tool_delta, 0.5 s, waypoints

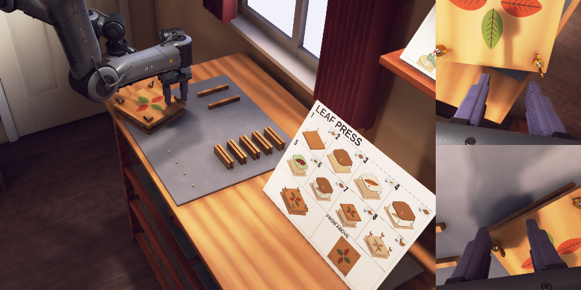R -129 926 1309, 0 100 0, -88 0 -48, 45. L -310 924 1388, 1 100 0, -71 1 -71, 46. Base. Camera 1024, 0 65 76, 100 -1 0

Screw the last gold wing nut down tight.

R462473499500501416500 L528536500499500447500 B500500500
